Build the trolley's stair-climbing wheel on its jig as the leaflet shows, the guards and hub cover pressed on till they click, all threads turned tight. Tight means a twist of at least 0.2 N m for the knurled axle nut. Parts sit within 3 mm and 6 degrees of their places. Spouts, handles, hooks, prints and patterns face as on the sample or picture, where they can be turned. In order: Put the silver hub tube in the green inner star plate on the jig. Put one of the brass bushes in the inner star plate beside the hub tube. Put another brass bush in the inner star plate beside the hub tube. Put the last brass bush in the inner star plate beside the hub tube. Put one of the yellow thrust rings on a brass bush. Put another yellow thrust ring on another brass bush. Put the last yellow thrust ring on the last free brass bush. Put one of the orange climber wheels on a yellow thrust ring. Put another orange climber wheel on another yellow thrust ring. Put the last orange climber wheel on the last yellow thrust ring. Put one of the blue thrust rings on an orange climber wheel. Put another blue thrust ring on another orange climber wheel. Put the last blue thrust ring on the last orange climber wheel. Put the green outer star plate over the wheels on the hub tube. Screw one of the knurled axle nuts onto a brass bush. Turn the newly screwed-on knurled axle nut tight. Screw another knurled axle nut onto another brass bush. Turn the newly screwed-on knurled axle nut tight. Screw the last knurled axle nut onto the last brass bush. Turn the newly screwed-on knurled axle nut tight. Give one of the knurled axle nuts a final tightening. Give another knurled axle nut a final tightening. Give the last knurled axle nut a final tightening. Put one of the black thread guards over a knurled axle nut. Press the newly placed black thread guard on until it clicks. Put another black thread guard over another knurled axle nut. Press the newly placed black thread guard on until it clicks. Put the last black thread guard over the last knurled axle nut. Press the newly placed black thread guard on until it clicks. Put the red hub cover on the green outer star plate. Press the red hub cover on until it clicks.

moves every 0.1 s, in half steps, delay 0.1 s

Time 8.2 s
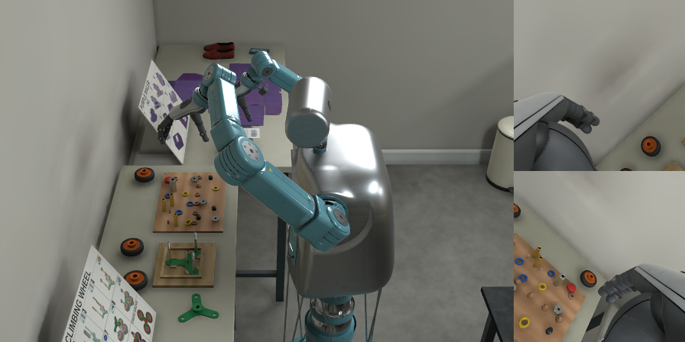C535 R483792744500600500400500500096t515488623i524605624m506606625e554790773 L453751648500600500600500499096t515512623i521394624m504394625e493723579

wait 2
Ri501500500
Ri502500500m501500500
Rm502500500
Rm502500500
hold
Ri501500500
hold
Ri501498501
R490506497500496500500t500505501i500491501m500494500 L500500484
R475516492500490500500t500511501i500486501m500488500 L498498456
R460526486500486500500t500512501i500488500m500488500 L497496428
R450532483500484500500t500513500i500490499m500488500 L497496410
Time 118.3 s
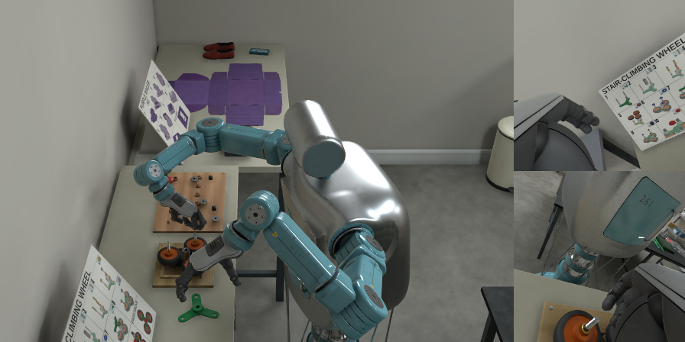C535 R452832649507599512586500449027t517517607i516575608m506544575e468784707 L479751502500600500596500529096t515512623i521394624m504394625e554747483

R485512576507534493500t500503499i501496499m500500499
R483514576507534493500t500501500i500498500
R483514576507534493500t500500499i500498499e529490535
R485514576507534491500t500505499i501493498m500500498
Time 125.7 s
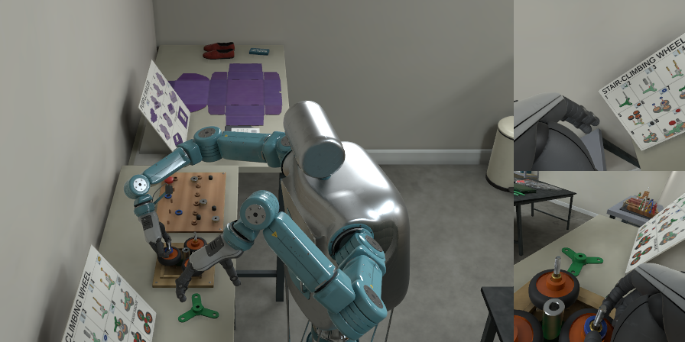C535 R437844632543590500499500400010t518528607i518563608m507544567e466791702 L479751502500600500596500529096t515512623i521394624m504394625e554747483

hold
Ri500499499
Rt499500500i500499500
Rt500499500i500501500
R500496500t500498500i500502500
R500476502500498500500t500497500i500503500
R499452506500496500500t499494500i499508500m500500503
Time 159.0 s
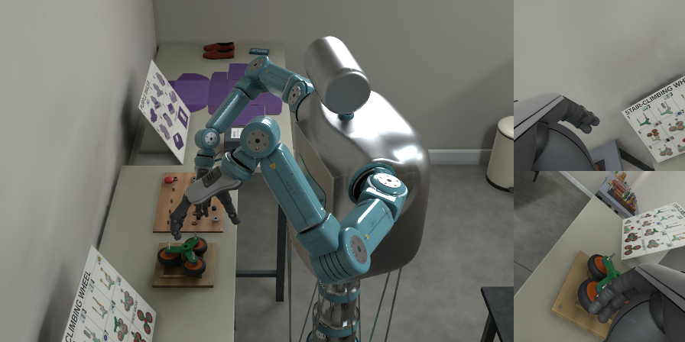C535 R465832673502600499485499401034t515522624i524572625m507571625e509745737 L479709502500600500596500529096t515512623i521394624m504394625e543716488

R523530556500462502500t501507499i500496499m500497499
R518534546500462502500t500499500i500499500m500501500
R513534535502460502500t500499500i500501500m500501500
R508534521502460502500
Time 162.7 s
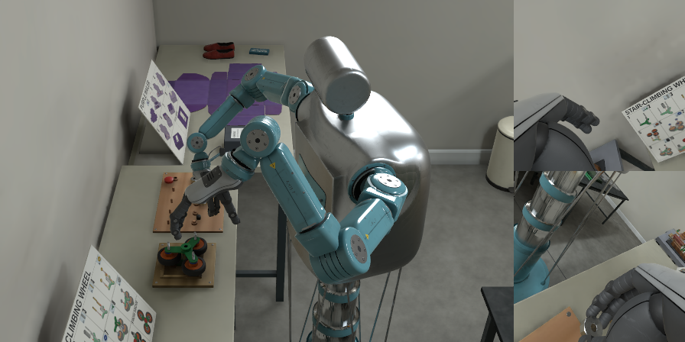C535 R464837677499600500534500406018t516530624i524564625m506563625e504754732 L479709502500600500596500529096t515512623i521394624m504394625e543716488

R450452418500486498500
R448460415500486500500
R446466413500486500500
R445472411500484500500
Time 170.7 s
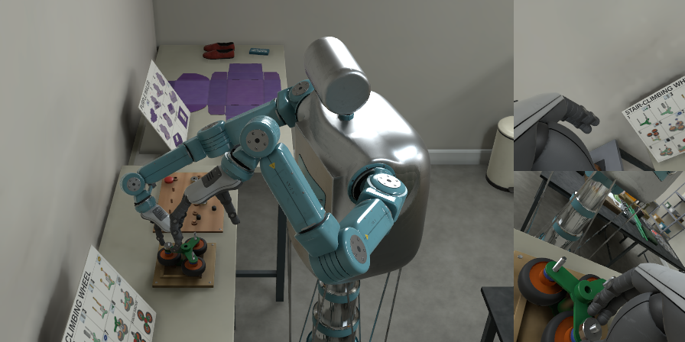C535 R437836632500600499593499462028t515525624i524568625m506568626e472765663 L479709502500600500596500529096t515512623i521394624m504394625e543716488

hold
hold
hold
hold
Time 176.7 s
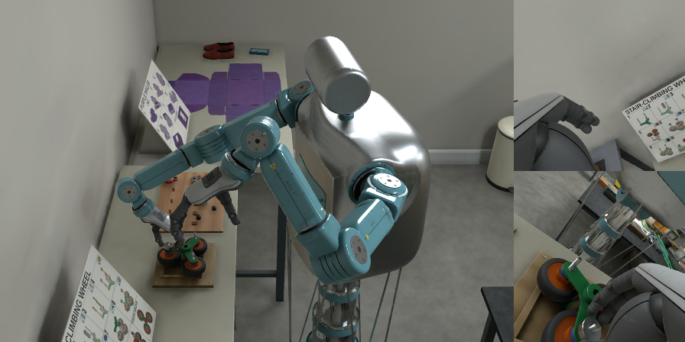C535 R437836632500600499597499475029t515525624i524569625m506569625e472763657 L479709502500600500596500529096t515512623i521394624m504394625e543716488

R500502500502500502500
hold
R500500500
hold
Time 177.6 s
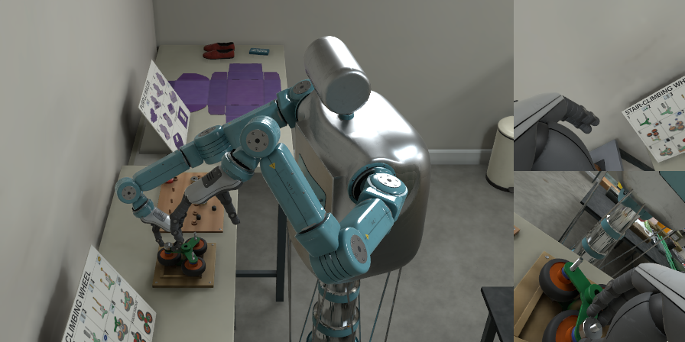C535 R437836632500600500597500475022t515528625i524565625m506565625e472763658 L479709502500600500596500529096t515512623i521394624m504394625e543716488

R500500500500502498500t500503499i500499499m500498499
R500500500500510500500t501511497i499496498m500496498
R498502500500540500500t502519495i499493498m500493497e501516572
R500502502500574500500t502521494i499491498m500492497
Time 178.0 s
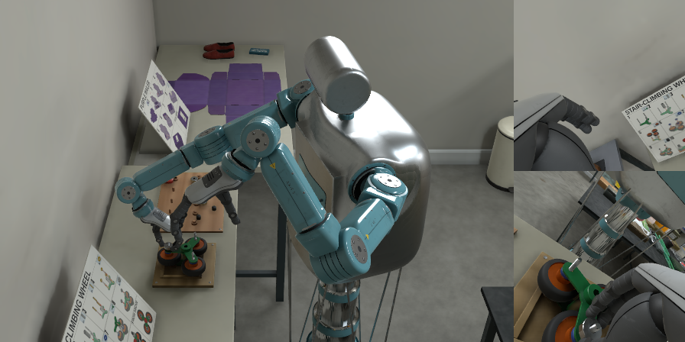C535 R437836632500600500595501468020t515529624i524564625m506563625e472765664 L479709502500600500596500529096t515512623i521394624m504394625e543716488

R502500502500594500500t502519494
R502500500498606500500i498490497m500491496
R502502500498612500500i498491497e546524628
R502502500498612500500
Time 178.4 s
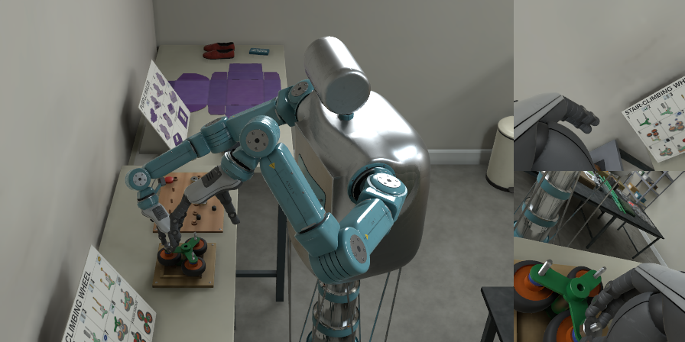C535 R437836633500600501552501415018t514530624i524563625m506563625e479771691 L479709502500600500596500529096t515512623i521394624m504394625e543716488

R502502500500608500500
R500502500500602500500
R502502500498594500500e547518550
R502502500498590502500
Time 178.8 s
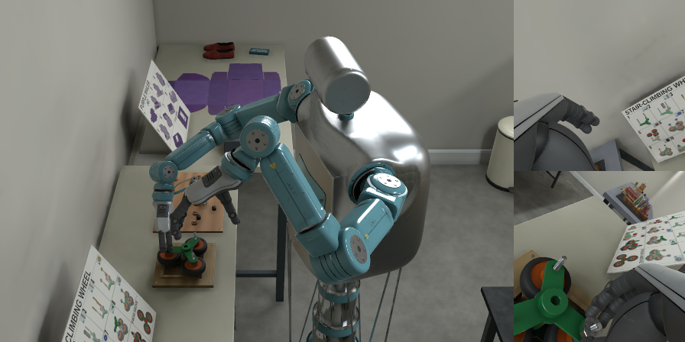C535 R437836633501600501478501402018t514530624i524563625m507563625e489773707 L479709502500600500596500529096t515512623i521394624m504394625e543716488

R502502500500588502500t505519494e542534514
R502502498500592502500
R500500498500600502500
R500500498500606502500
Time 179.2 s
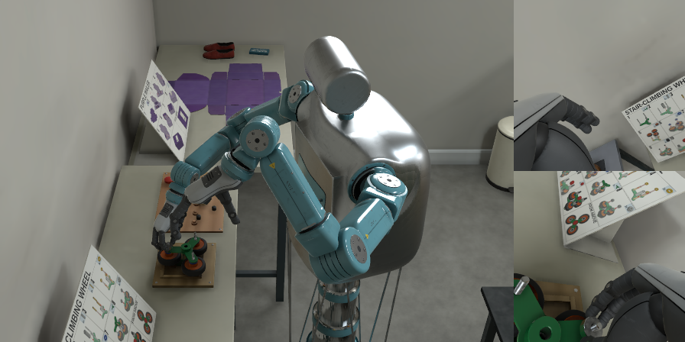C535 R437836633501600501423501437018t514530624i524563625m507563625e497782707 L479709502500600500596500529096t515512623i521394624m504394625e543716488

R500500498500612502500
R500500498500614502500
R500500498500614502500
R498500498502614502500e499534382
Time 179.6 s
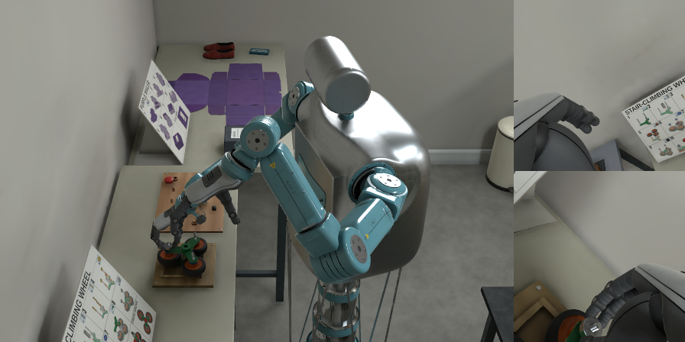C535 R437836633500600499401501512018t515530624i524563625m507563625e502794689 L479709502500600500596500529096t515512623i521394624m504394625e543716488

R498500498502614500500
R500498498502588500500
R500498498504544500500
R500500498502514500500
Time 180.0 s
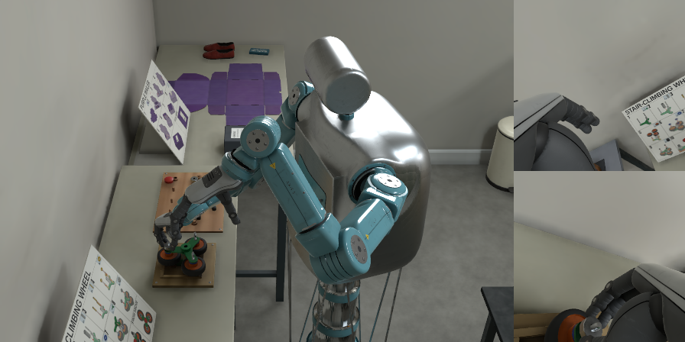C535 R437837633500600499431501573018t515530624i524563625m507563625e501797671 L479709502500600500596500529096t515512623i521394624m504394625e543716488

hold
hold
Rt502510498i499495499m500496499
R500500500500492500500t499500500i500499500m500499500
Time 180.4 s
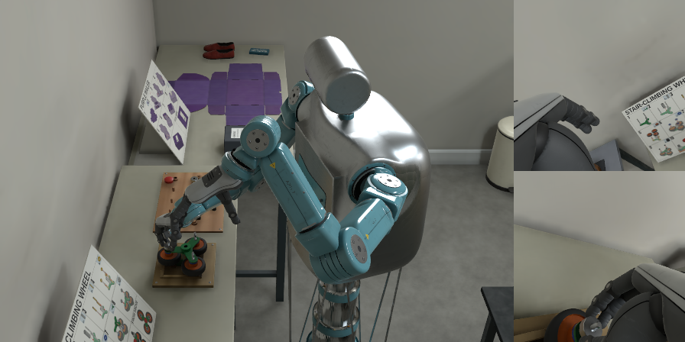C535 R437837633500600500433500574018t515530624i524563625m507563625e501797670 L479709502500600500596500529096t515512623i521394624m504394625e543716488

R498500500500454500500t500499500i500501500m500501500
R498500500500414500500t500499500i500502500m500502500e503492592
R500500500500394500500t500499500i500503500m500502500
R502502500500388500500t500498500i500503500m500502500
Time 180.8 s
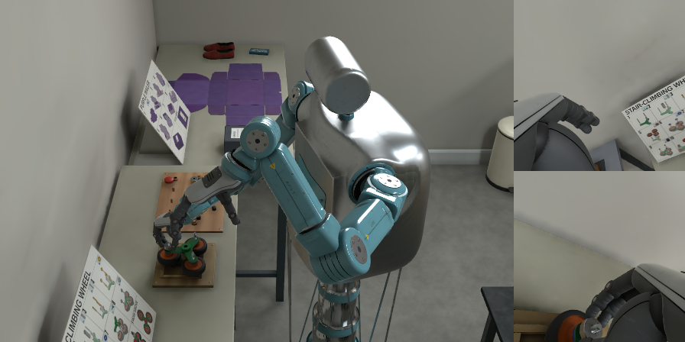C535 R437836632500600500409500541023t515527625i524565625m507565625e501795686 L479709502500600500596500529096t515512623i521394624m504394625e543716488

R502502500500388500500
R502500500500388498500
R500500502500390498500e469430577
R500500502498392498500
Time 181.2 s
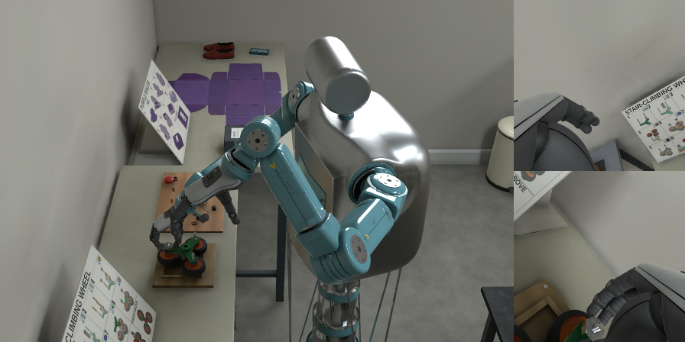C535 R437837632500600501408501460027t515525625i524567625m507567625e498784705 L479709502500600500596500529096t515512623i521394624m504394625e543716488

R498500502498400498500
R496500502498410498500
R496500502498414498500m500500499
R496498502500414500500i500501500
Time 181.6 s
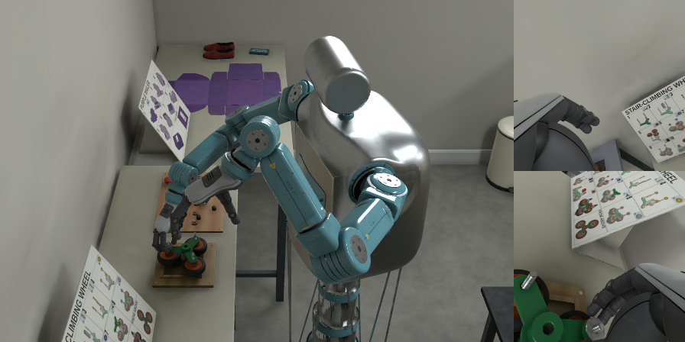C535 R437837632500600501456501410027t515525625i524567625m506567625e490773708 L479709502500600500596500529096t515512623i521394624m504394625e543716488

R498498500500410500500m500501500
R500500498498402498500
R502498498498394498500m500501501
R502498498498388500500
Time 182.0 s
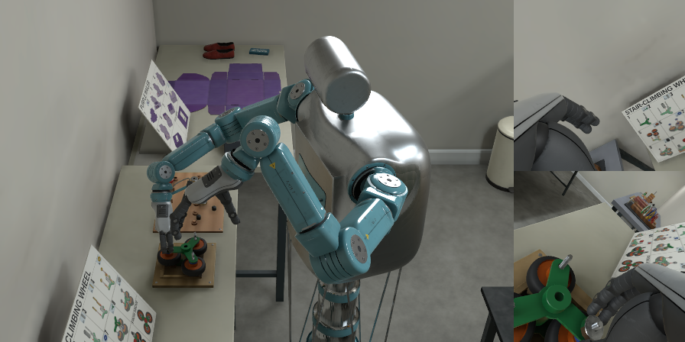C535 R437837633500600500523500403028t515525624i524568625m506568625e481772694 L479709502500600500596500529096t515512623i521394624m504394625e543716488

R500500498500388500500m500501500
R500500498502394500500i499500500
R500500500502402500500
R500498500502422500500
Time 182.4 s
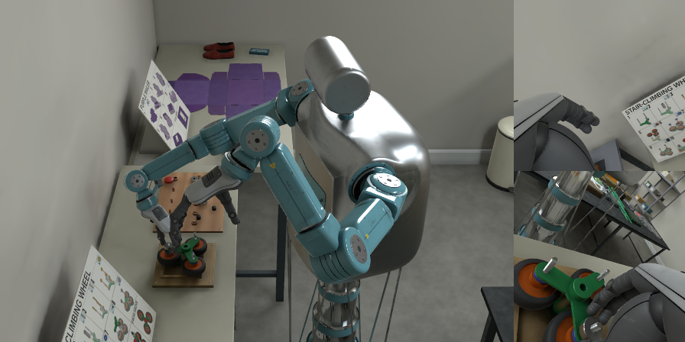C535 R437837632500600499585499448028t515525624i524568625m507569625e473766667 L479709502500600500596500529096t515512623i521394624m504394625e543716488

R500498500502458502500
R500500502502486502500
hold
hold
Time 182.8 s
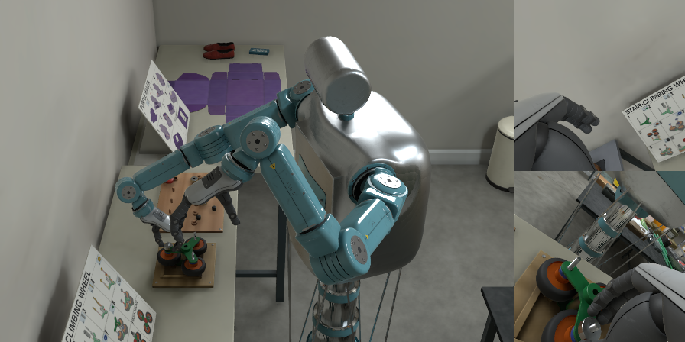C535 R437836632500600499596500473028t515525625i524568625m507569625e472763658 L479709502500600500596500529096t515512623i521394624m504394625e543716488

Rt500505500i500496500m500496500
Rt500506500i500495500m500495500
Ri500495500m500495500
R500500502502506500500t500500499i500495500m500495500
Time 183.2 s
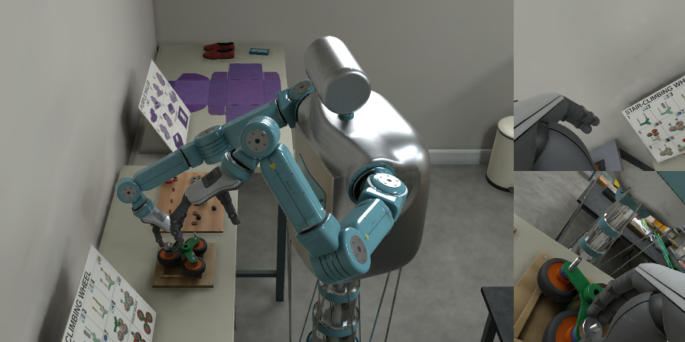C535 R437836632500600500596500472022t515528625i524565626m507565625e472763658 L479709502500600500596500529096t515512623i521394624m504394625e543716488

R500502500502538502500t500502499i500499500m500499500e497512571
R500502500500572502500t501510498i500496499m500497499
R500502504498594500500t502517496i499492497m499494497
R500500502498606500500t503522493i498490496m499491496
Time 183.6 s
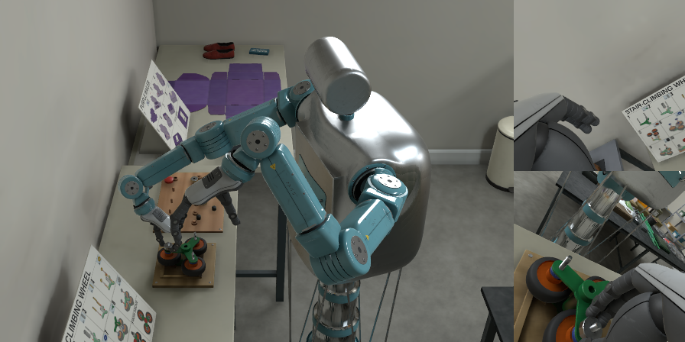C535 R437837632499600501586501449021t514528624i524564626m507564626e472766671 L479709502500600500596500529096t515512623i521394624m504394625e543716488

R500500502498612500500t504520494
R500500500498614500500t504520494i498489497m500490496
R500500500498608500500
R502500502498600500500
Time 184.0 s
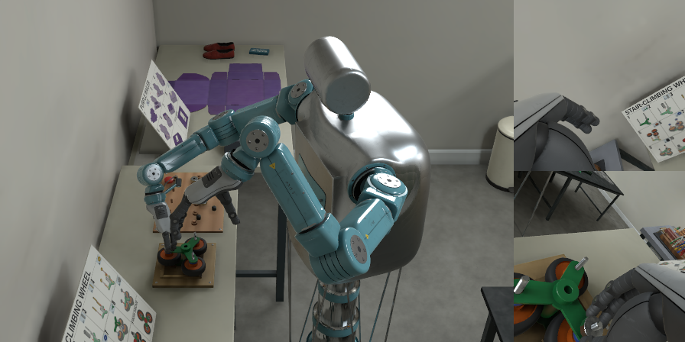C535 R437837633500600502514502401018t515530624i524564625m506563625e484771701 L479709502500600500596500529096t515512623i521394624m504394625e543716488

R502500500498592500500
R504500498498590500500e545528532
R502500498498590502500e553554511
R502500498500594502500
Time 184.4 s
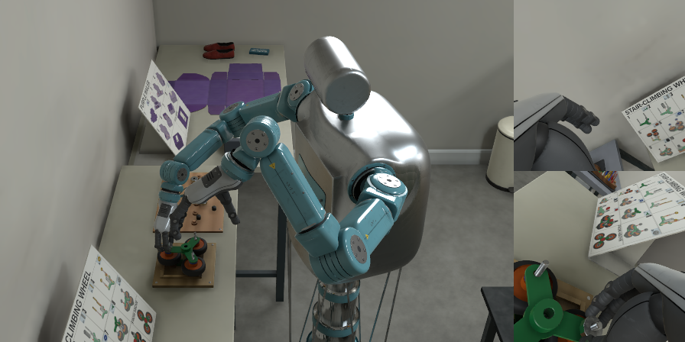C535 R437837633501600501457502410018t515530624i524563626m506563625e490773708 L479709502500600500596500529096t515512623i521394624m504394625e543716488

R500500498500602502500
R500500498498608502500
R500498498498612504500
R498498498500614504500
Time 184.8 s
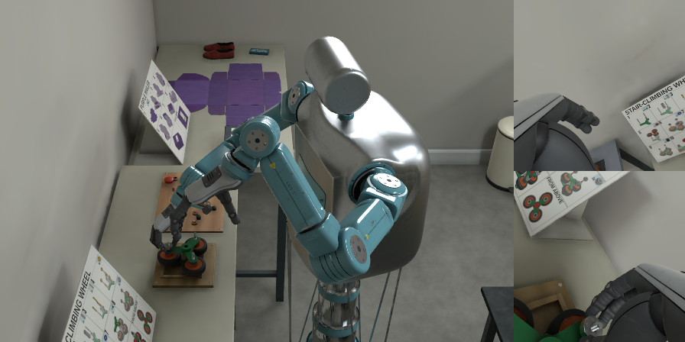C535 R437837633501600500404501471018t515530624i524563626m506563625e500789699 L479709502500600500596500529096t515512623i521394624m504394625e543716488

R498498498500616502500
R498498500500614502500
R498498500502614502500
R500498498502590502500e489502403
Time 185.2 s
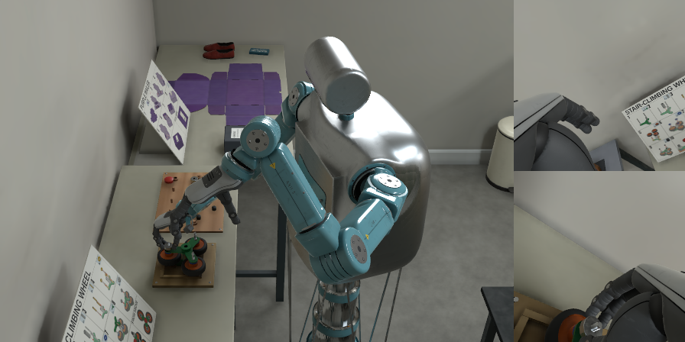C535 R437837633500600499414501551018t515530625i524563626m506563625e502797675 L479709502500600500596500529096t515512623i521394624m504394625e543716488

R500498498502546502500
hold
hold
hold
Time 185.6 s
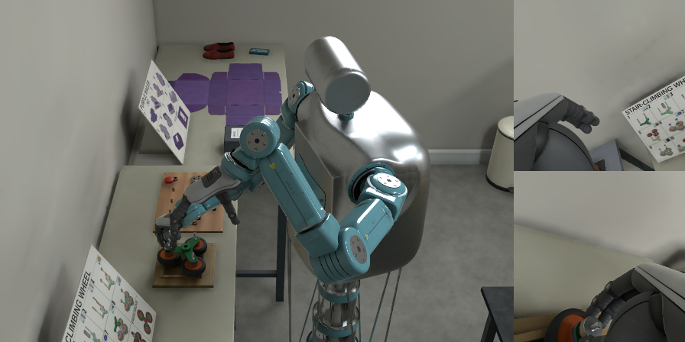C535 R437837633500600500433500574018t515530625i524563626m506563625e501797670 L479709502500600500596500529096t515512623i521394624m504394625e543716488

hold
hold
R498498500
R496496500
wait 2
R498498500500500500500t503516495i498492497m500494497
Rt501505499i499497499m500498499
R498498500500496500500t500499500i500501500m500501500
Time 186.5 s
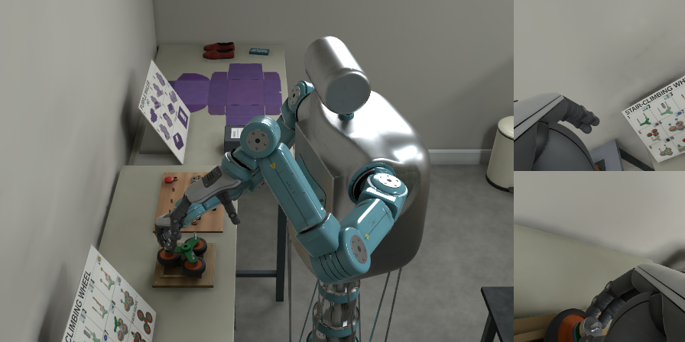C535 R437837633500600500433500574019t515529625i524563626m506563625e501797670 L479709502500600500596500529096t515512623i521394624m504394625e543716488

R498498500500484500500t500499500i500501500m500501500
R498498500500448500500t500499500i500502500m500502500
R500500500500410500500t500499500i500503500m500503500
R502502502500392500500t500497500i500505500m500504500e503480616
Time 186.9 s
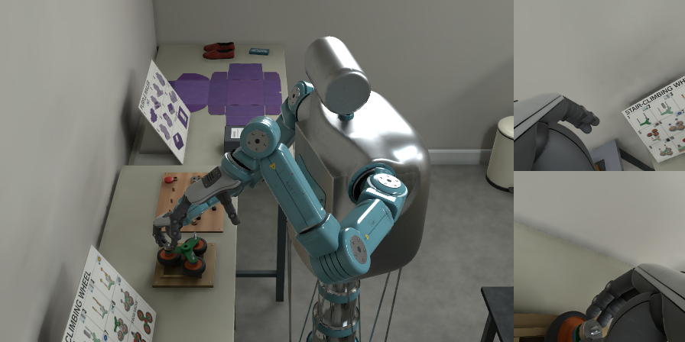C535 R436836632500600500411500545024t515526625i524565626m506566625e502797680 L479709502500600500596500529096t515512623i521394624m504394625e543716488

R502502502500388498500t500497499m500503500
R502502500500386498500t500497499i500502500
R502502500500386498500t500500499i500501500
R502500500500392498500t500501500
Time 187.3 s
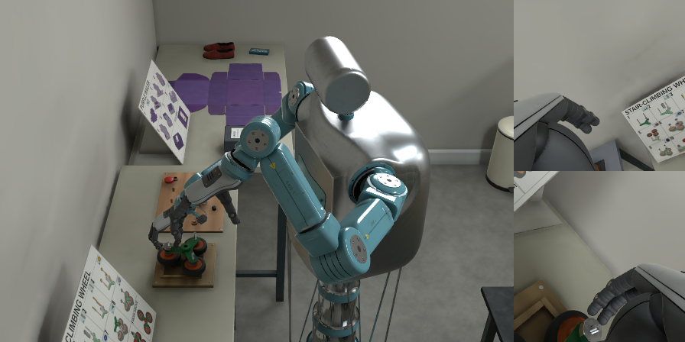C535 R437837632500600501406500465031t515523624i524569626m506568625e500787702 L479709502500600500596500529096t515512623i521394624m504394625e543716488

R500500502498396498500
R500500502498402498500e455432530
R498500502498410498500t500501500i500499500
R496500502500414498500
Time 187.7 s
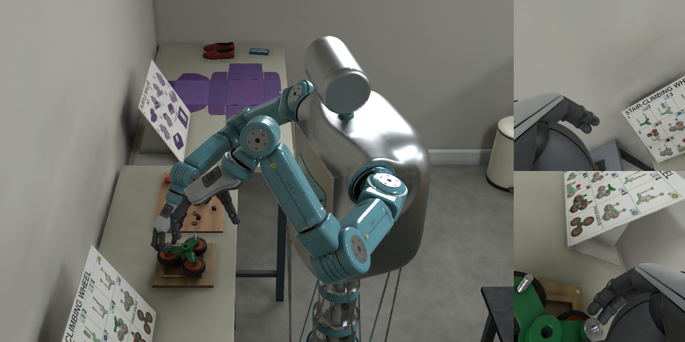C535 R437837633500600501452501412029t515524624i524569626m506569625e491775708 L479709502500600500596500529096t515512623i521394624m504394625e543716488

R498500502500412498500
R500498500498406498500
R500498498498398498500
R500498498500392500500
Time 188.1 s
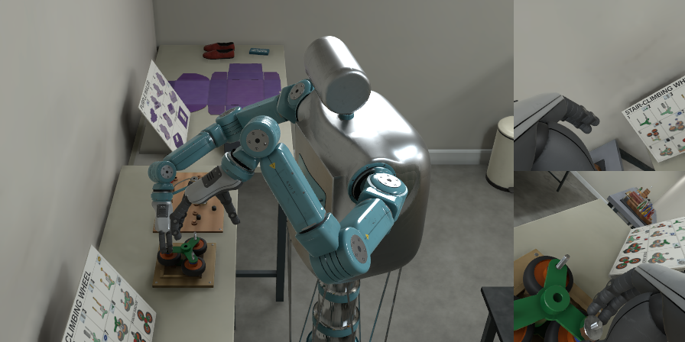C535 R436837633500600501519501402029t515525624i524568626m506569625e483772698 L479709502500600500596500529096t515512623i521394624m504394625e543716488

R500500498500388500500
R500500498500390500500
R502500500502406500500
R500500502502426500500
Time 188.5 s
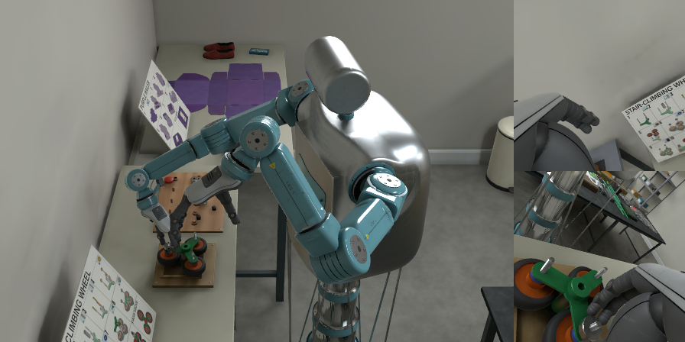C535 R437836632500600499581500442029t515525624i524568626m506569625e474768674 L479709502500600500596500529096t515512623i521394624m504394625e543716488

R500500502502440500500
R500500500502446500500
R500500500502462500500
hold
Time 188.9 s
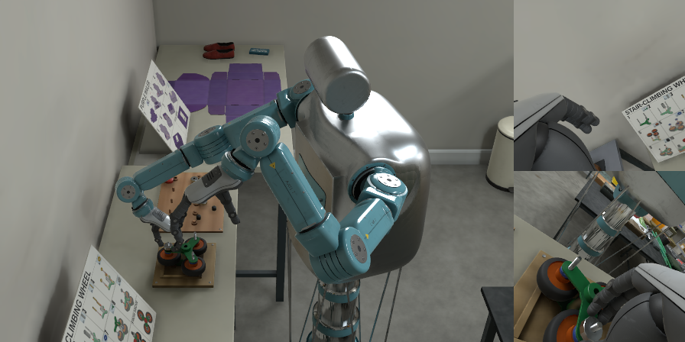C535 R437836632500600499597499476029t515525624i524568626m506569625e473762654 L479709502500600500596500529096t515512623i521394624m504394625e543716488

hold
hold
hold
hold
